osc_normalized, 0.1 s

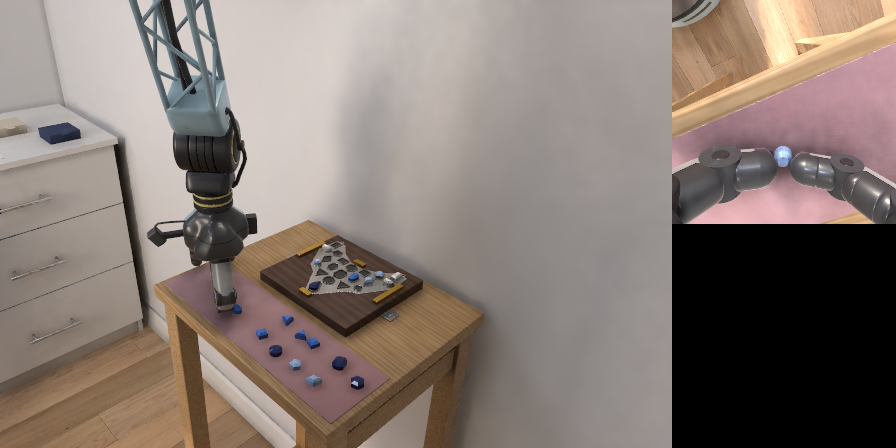R 641 195 890, 0 0 -100, 56 83 0, 8, tips 0 -17 158, 30 120 161, 0 14 159, -30 119 162. Camera 155 -405 1449, 70 53 -48, 61 -79 3

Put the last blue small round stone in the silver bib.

[0.000, 0.000, 0.000, 0.000, 0.000, 0.000, 0.98, 0.000, 0.013, 0.000, 0.000, 0.000, 0.000, 0.000, -0.014, 0.000, 0.000, 0.000, 0.000]
